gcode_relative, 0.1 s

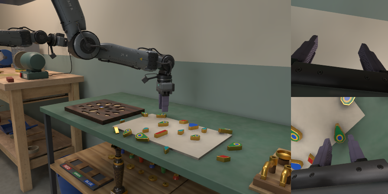R 487 -371 53, 0 0 -100, 58 81 0, 39. L 413 246 340, 98 -3 -17, 4 100 4, 94. Base. Camera -305 -985 323, 72 66 -21, 68 -74 1

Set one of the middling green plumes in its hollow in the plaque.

T1 G91 G1 X0.1 Y0.0 Z-4.1 A-0.3 B0.4 C0.3 S38.5
